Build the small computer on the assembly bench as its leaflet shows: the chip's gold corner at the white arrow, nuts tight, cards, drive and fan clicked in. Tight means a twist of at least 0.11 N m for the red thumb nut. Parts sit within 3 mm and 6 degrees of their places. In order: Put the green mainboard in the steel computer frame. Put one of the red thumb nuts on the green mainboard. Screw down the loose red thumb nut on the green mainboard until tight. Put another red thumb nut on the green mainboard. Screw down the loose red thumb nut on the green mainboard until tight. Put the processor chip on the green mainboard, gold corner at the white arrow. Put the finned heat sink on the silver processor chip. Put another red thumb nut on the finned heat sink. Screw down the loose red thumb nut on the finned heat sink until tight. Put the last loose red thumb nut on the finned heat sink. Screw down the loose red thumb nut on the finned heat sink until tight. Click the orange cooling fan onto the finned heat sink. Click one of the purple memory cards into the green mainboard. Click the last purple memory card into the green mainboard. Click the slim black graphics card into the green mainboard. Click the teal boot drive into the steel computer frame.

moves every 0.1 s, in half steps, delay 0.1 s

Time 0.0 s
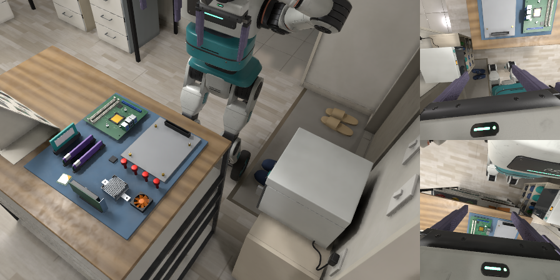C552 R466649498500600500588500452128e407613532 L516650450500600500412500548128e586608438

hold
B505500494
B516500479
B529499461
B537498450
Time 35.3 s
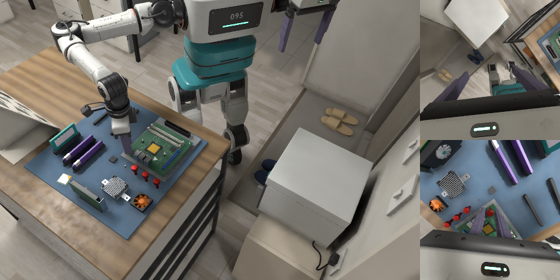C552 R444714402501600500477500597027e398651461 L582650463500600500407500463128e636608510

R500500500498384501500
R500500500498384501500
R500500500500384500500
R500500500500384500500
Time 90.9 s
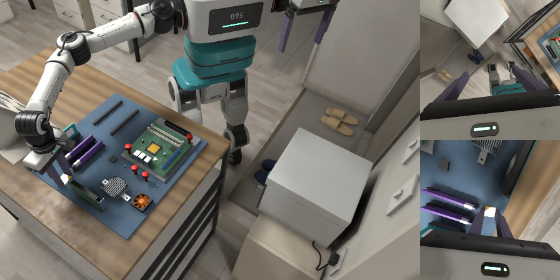C552 R395726378500600500465500406030e403655453 L582650463500600500407500462128e636608510

R500480500
R502460499500502500500
R509442504500506500500
R519436510500514500500
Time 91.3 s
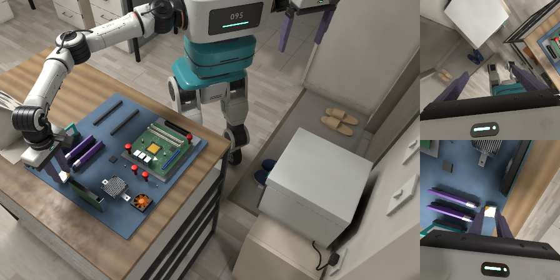C552 R395722378500600500464500407030e403654453 L582650463500600500407500462128e636608510

R546450521500534500500
R572468531502554499500
R585482538502562499500
R586488537502564499500
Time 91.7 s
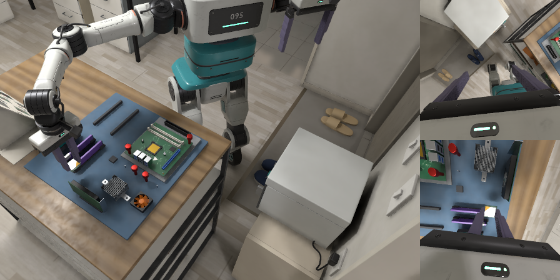C552 R407711383499600499438499422030e400651457 L582650463500600500407500463128e636608510

R586492537501564497500
R586492537501562497500
R586490537501564497500
R586490537501564497500
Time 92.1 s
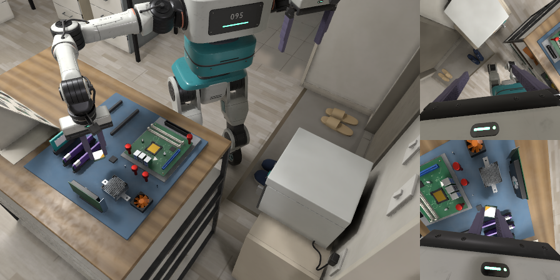C552 R423709390499600499411499454030e398650461 L582650463500600500407500462128e636608510

R586490537501564497500
R586490537502564499500
R586490537502564499500
R586492537502564499500
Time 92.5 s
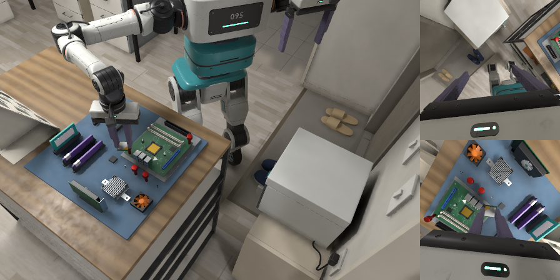C552 R445706399499600499400499507030e399651459 L582650463500600500407500462128e636608510

R584498536501564497500
R577510533501558497500e517508473
R554536523502540499500e511508483
R525556512500520500500e504510495
